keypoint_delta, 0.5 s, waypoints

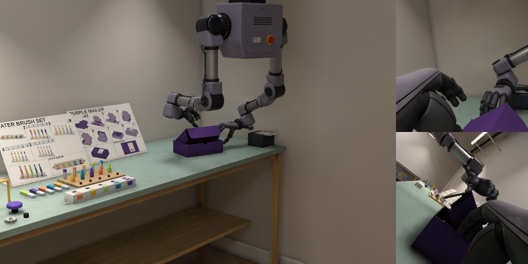R 133 631 2977, -52 79 -32, -67 -61 -42, 50, tips 15 15 125, 23 79 126, 5 81 126, -14 78 122, -35 79 110. L -5 516 2892, 60 72 34, -8 48 -87, 56, tips 15 -12 124, 24 -83 125, 5 -83 125, -14 -83 121, -36 -83 109. Base. Camera 693, 0 19 98, 100 0 0

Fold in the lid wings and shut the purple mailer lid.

R497507496497493496515515509t500500500i499493499m500485499r500500500l500500500 L527517472499503495500498503t501504500i500500500m500501501r500500500l500500500 B500500500
